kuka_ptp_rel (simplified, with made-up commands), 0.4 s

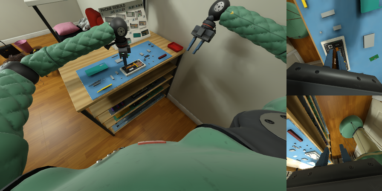R joints 62 78 -54 111 -63 95 -80, 614 -455 157, -20 46 -86, -91 -41 0, 34. L joints 77 26 -75 108 81 -102 166, 690 -33 84, 0 0 -100, 100 -7 0, 12. Torso joints 579. Base. Camera 130 -22 506, 54 -13 -83, -24 -97 0

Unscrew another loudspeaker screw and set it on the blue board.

L: PTP_REL {A1 -0.07, A2 -0.10, A3 0.22, A4 -0.21, A5 0.30, A6 -0.24, A7 1.59}
L: GRIP(0.2)
